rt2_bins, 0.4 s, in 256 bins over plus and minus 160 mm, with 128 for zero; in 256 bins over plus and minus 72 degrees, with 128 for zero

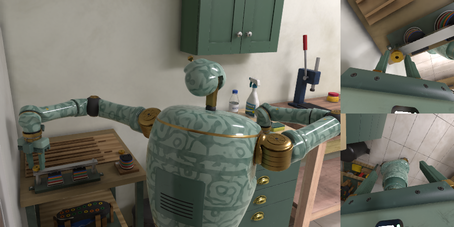R 432 -129 936, 0 0 -100, 0 -100 0, 110. L -194 609 959, 0 0 -100, 29 -96 0, 40. Base. Camera -859 -369 1564, 83 46 -33, 49 -87 2

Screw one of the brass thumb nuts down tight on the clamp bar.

0 128 128 128 128 128 128 0 128 128 128 128 128 124 162 128 128 128
